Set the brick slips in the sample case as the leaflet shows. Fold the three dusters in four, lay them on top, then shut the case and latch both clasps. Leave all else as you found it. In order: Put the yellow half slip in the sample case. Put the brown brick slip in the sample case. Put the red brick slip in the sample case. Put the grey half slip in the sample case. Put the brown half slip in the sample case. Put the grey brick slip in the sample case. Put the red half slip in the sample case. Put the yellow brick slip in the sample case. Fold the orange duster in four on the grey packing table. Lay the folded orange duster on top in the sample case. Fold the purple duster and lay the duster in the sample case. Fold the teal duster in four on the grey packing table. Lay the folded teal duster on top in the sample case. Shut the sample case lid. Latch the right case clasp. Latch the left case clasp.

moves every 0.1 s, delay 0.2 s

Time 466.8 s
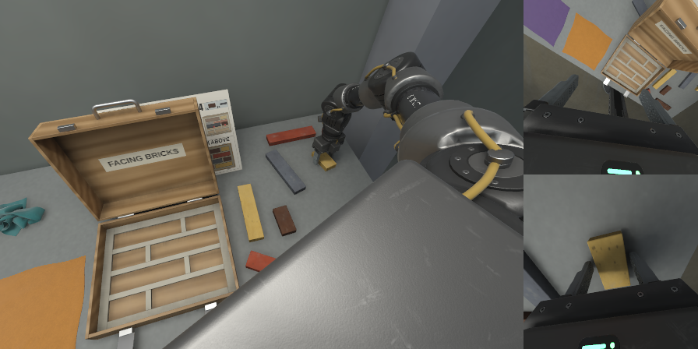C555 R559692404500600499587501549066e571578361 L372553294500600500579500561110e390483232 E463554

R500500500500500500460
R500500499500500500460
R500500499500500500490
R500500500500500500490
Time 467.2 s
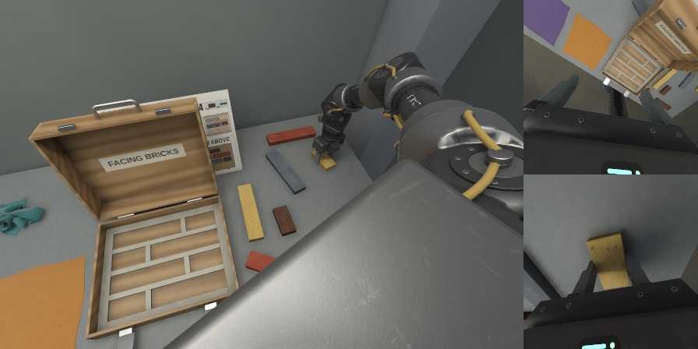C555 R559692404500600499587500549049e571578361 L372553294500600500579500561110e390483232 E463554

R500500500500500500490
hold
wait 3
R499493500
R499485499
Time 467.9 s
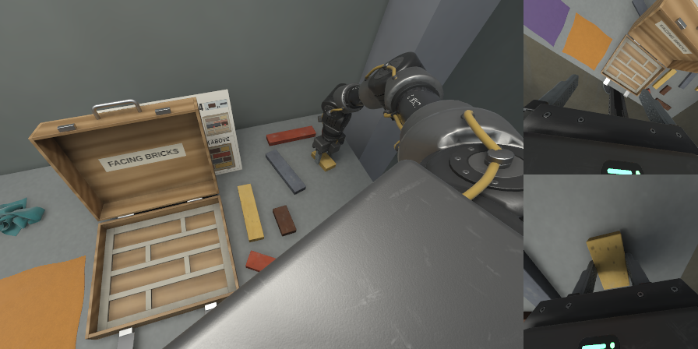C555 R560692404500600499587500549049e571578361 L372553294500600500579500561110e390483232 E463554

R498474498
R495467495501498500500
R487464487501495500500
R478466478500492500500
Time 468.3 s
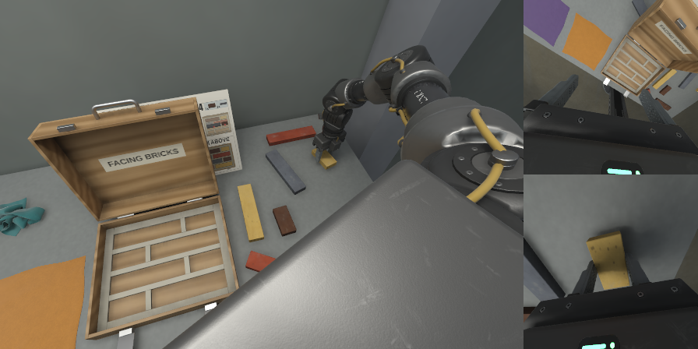C555 R559689403500600499587500549049e575573361 L372553294500600500579500561110e390483232 E463554

R470471471499488500500e510478500
R466478467499484500500e502482502
R465485464499482500500e497488503
R464489463499482500500e494493503
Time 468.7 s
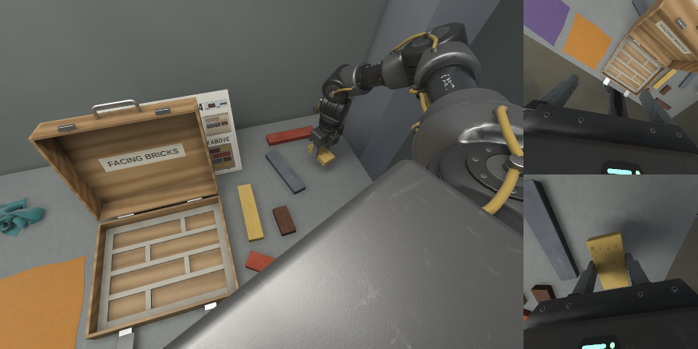C555 R551673396500600501581500558049e582563361 L372553294500600500579500561110e389483232 E463554

R463490463500482500500e488496505
R463491464500482500500e484497506
R462493464500482500500e479499507
R462495464499483501500e474499508
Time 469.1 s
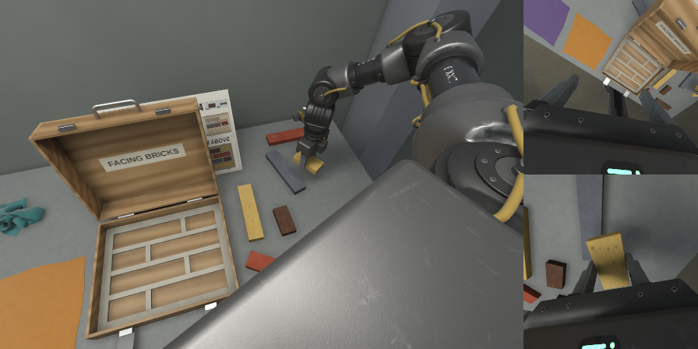C555 R537668381500600500564500577049e580559362 L372553294500600500579500561110e390483232 E463554

R460496464499483500500e470502508
R460498466500483500500e464503508
R459499466500483500500
R460500465500483500500
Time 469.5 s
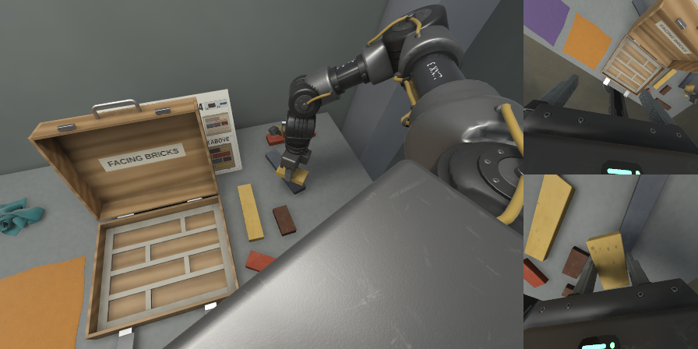C555 R521666366500600500543500590049e569559365 L372553294500600500579500561110e390483232 E463554

R460500466499483500500
R460501466499483500500
R460501468500483500500e449505498
R458501469500484501500e447504495
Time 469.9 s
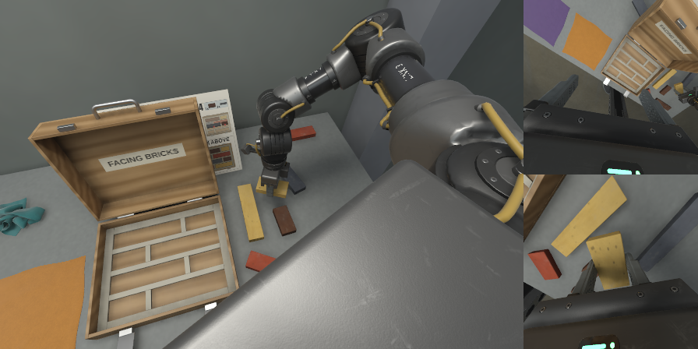C555 R505666352500600500519500598049e552561367 L372553294500600500579500561110e390483232 E463554

R457502470500485501500e448506492
R455503473500486500500e448508489
R453504479500488500500e449507486
R452506484500489500500e451505484
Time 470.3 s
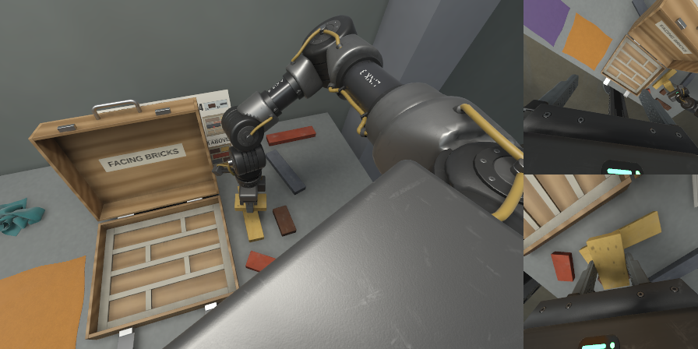C555 R488668339500600500496500600049e531564365 L372553294500600500579500561110e390483232 E463554

R452511491500491501500e456508482
R453515498500493501500
R457517503500494500500
R464517506500496500500
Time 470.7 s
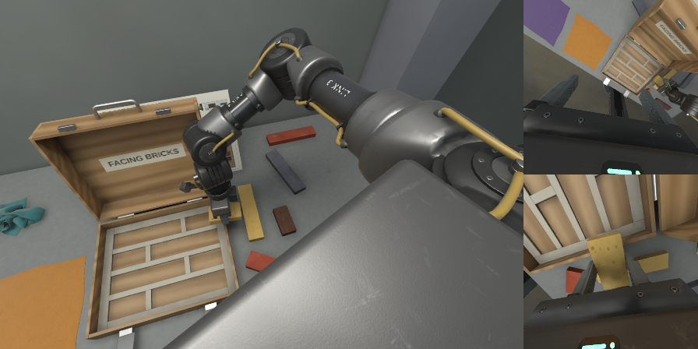C555 R468671332500600500480500598049e511567359 L372553294500600500579500561110e390483232 E463554

R471515507501497501500
R478513507501498501500
R484509506
R488506505
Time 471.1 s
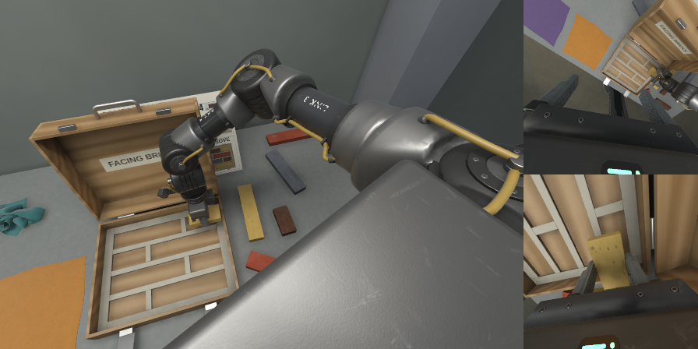C555 R453678334500600499474501596049e499572351 L372553294500600500579500561110e390483232 E463554

R493503502
hold
hold
hold
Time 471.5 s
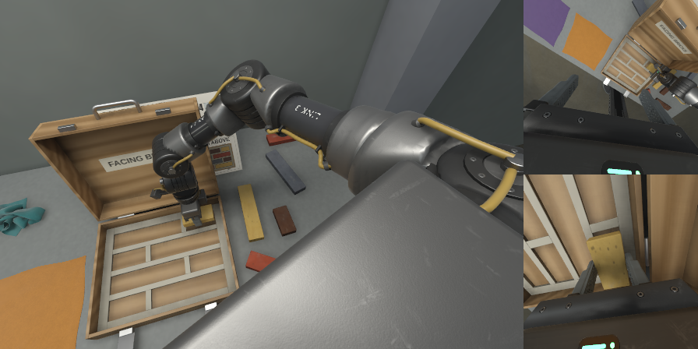C555 R447681335500600500473500596049e495575347 L372553294500600500579500561110e390484232 E463554

R500502501500499500500
R500507501
R499512500
R498515500
R498513500500499500500
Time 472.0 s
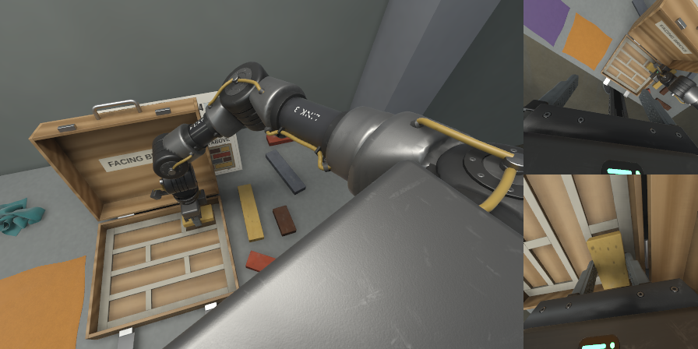C555 R447682336500600500472500596049e494576347 L372553294500600500579500561110e389484232 E463554

R499510500
R500505501
hold
hold
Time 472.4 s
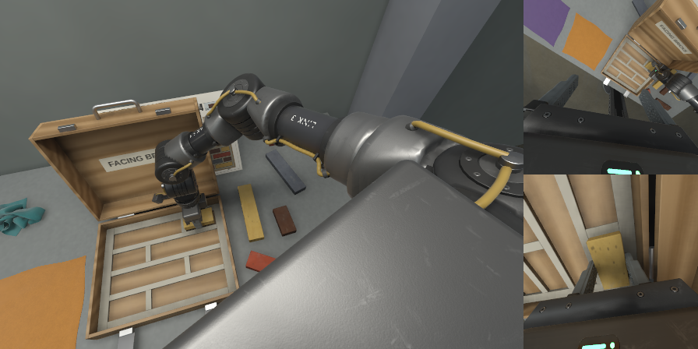C555 R446688336500600500471500596049e493580344 L372553294500600500579500561110e390484232 E463554

hold
hold
hold
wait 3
R501499499
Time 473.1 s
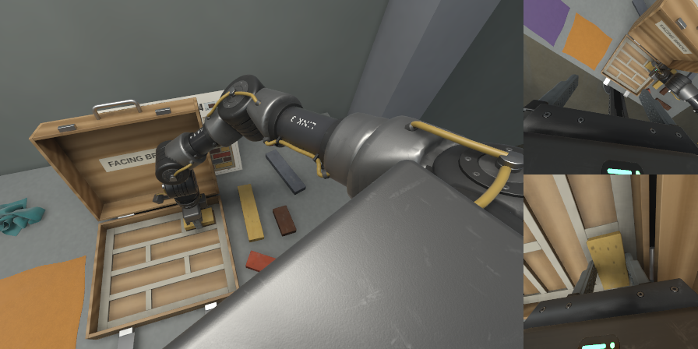C555 R446688336500600500471500596049e493580345 L372553294500600500579500561110e389484232 E463554

R502498499500501500500
R503498499
R503498500
R502498500
hold
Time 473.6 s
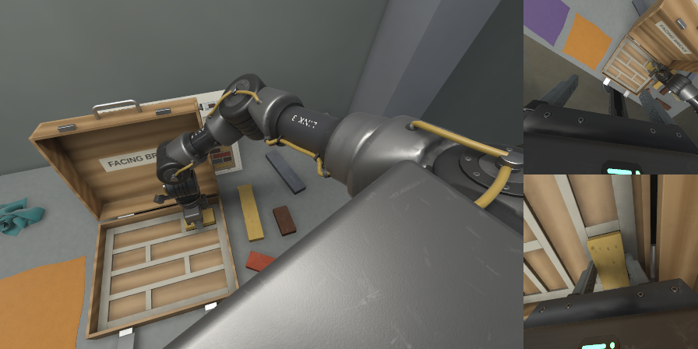C555 R447688336500600500472500596049e494580345 L372553294500600500579500561110e390483232 E463554

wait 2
R500500499
R500501499
R500503500
R500503500
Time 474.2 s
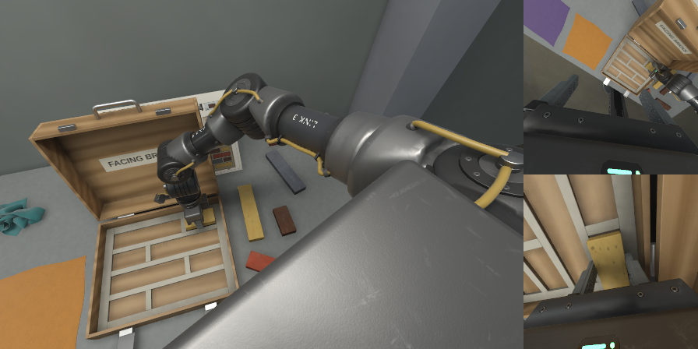C555 R447688336500600500472500596049e494580345 L372553294500600500579500561110e390484232 E463554

R500499500
hold
hold
hold
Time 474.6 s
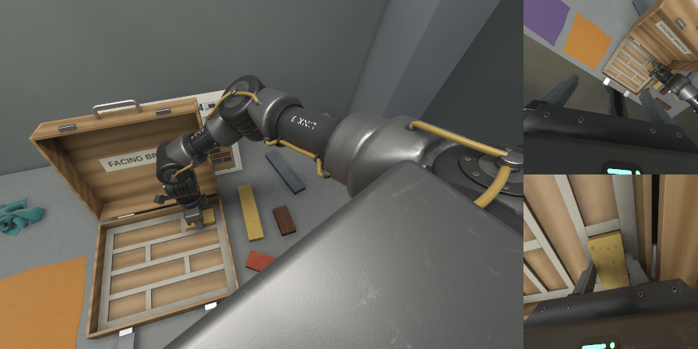C555 R447688336500600500472500596049e494580345 L372553294500600500579500561110e389484232 E463554

hold
hold
hold
hold
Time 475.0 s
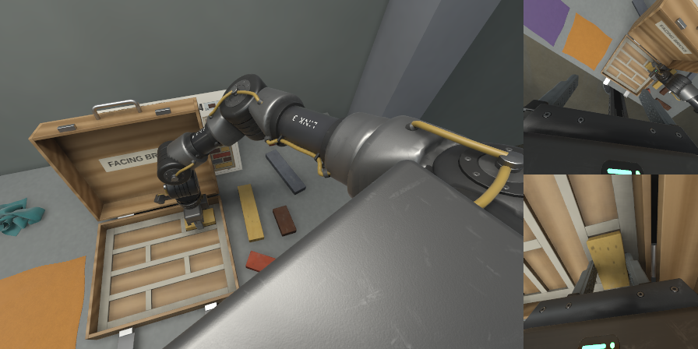C555 R447688336500600500472500596049e494580345 L372553294500600500579500561110e390484232 E463554

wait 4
R501500500
R501502500
R501503500
R501503500
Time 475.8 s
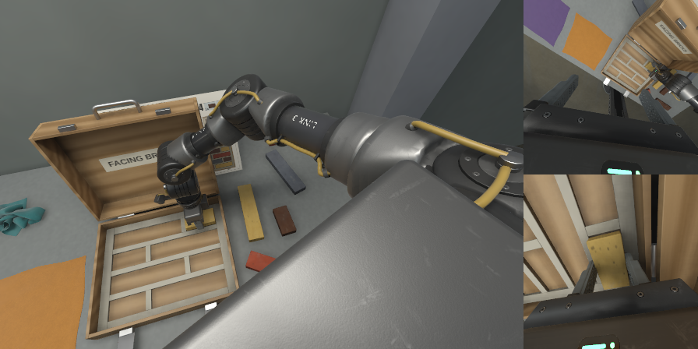C555 R447688336500600500472500596049e494580345 L372553294500600500579500561110e390484232 E463554

R500503500
R500503500500501500500
R501502500
R501503500
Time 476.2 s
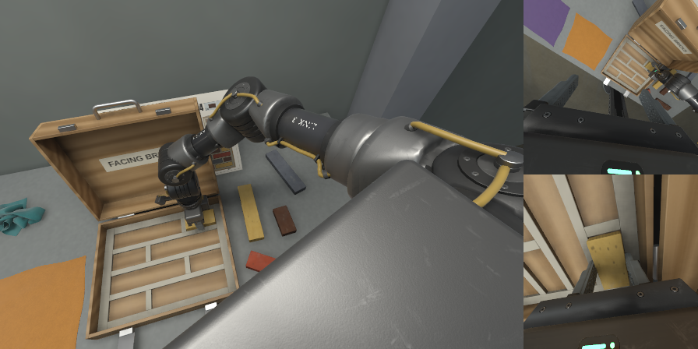C555 R447690336500600500472500596049e494581345 L372553294500600500579500561110e390484232 E463554

hold
R500499500
hold
hold
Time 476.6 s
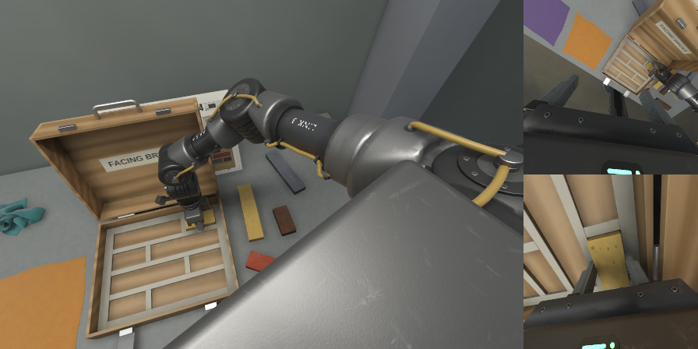C555 R447690336500600500473500596049e494582345 L372553294500600500579500561110e389484232 E463554

hold
hold
hold
hold
R501500500
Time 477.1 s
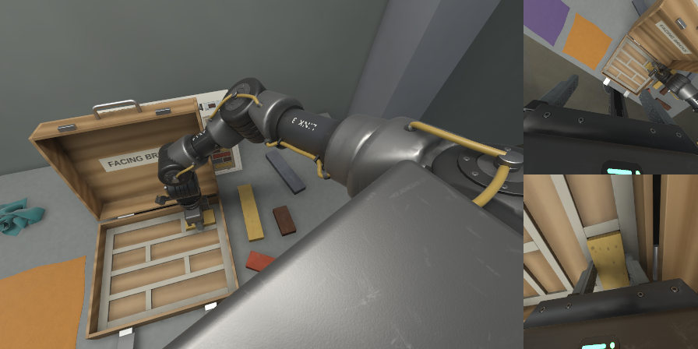C555 R447690336500600500473500596049e494582345 L372553294500600500579500561110e389484232 E463554

hold
hold
hold
R501500500500500500510
R501500500500500500507
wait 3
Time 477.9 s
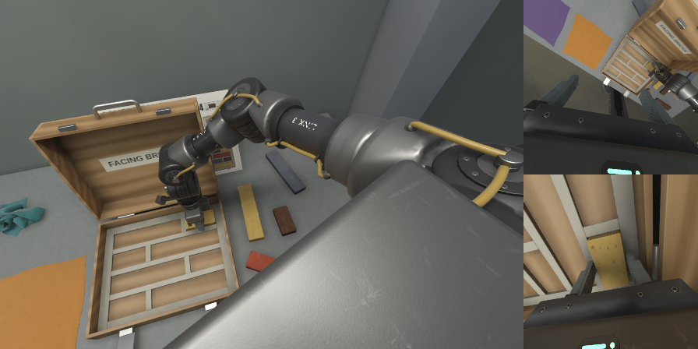C555 R447690336500600500473500596059e494582345 L372553294500600500579500561110e390484232 E463554

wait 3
R499495499
R500489499
R500482500500500499500
R501477500500500499503
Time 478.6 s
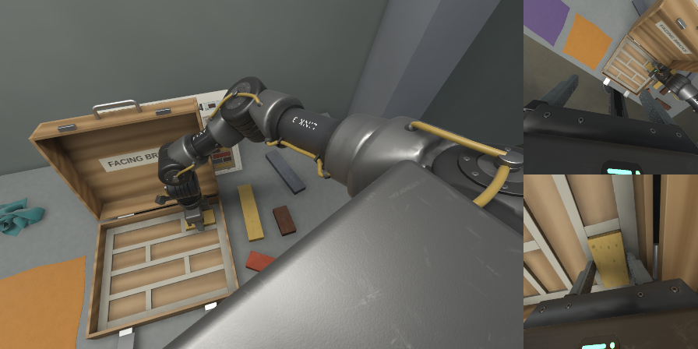C555 R447689336500600500473500596056e494581345 L372553294500600500579500561110e389484232 E463554

R504471497
R509467495500500500505
R516467491
R519472489500499500500e514478514
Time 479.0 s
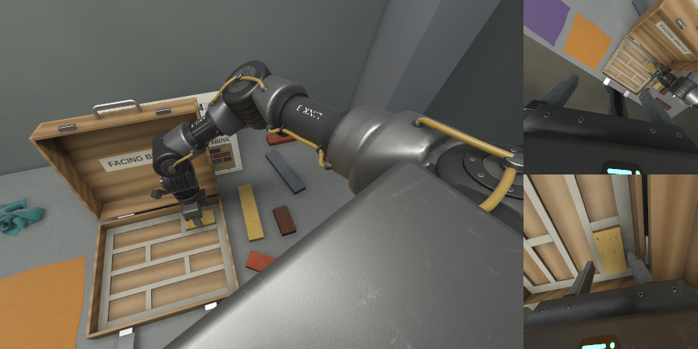C555 R448679335500600500473500596061e496575348 L372553294500600500579500561110e390484232 E463554

R514483492
hold
hold
hold
